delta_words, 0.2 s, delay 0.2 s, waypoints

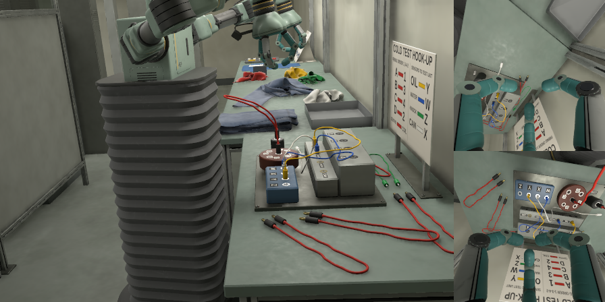R 129 179 1332, 19 98 -6, 44 -3 90, 22, tips 0 -19 133, 16 9 133, -17 9 133. L 261 190 1893, 26 97 -2, 53 -13 84, 44, tips 0 30 133, 26 -15 132, -26 -15 133. Base. Camera 561, -2 29 96, 100 8 0

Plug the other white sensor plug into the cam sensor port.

R left 1 down 14 near 7 tipnear 3 ccw 3 tipright 3 close 1t500500500i500500500m500501500 L near 1 tipaway 0t500501500i500500500m500500500 B500500500
